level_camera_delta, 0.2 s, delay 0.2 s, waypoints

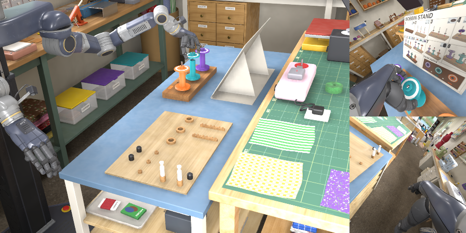R -402 635 919, 0 100 0, 85 0 -53, 96, tips 15 -12 123, 21 106 124, 4 106 125, -13 107 122, -28 104 102. L 49 652 1775, 18 96 -20, -74 0 -68, 42, tips 15 -8 124, 15 -86 125, 6 -45 63, -10 -42 56, -22 -42 51. Base. Camera 808, -2 48 88, 100 5 0

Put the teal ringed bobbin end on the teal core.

R499500499500500500500 L501508501500500501484t501482499i501518499m500501500r500501501l500500500 B500499500
